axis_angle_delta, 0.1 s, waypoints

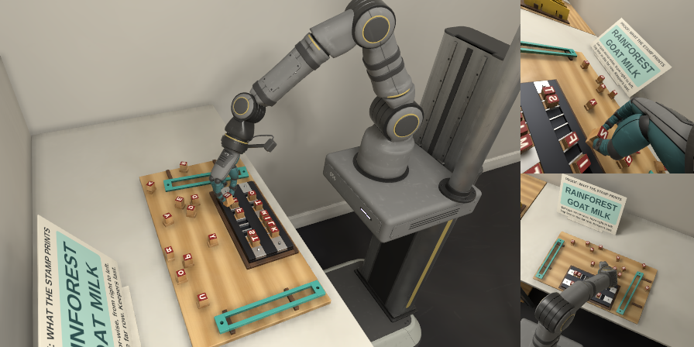R 491 -33 92, -10 7 -99, 94 34 -7, 6, tips 13 26 104, 13 52 105, 5 37 53. Base. Camera 732 646 754, -34 -70 -63, -92 40 5

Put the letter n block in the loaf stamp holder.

position: -2.0 0.0 -0.6; rotation: 0.08 0.09 -0.99 19.7; gripper: 0.0; thumb: 0.1 1.3 -0.4; index: 0.2 -1.2 -0.4; middle: 0.0 0.0 0.1
base: 0.1 0.0 0.0
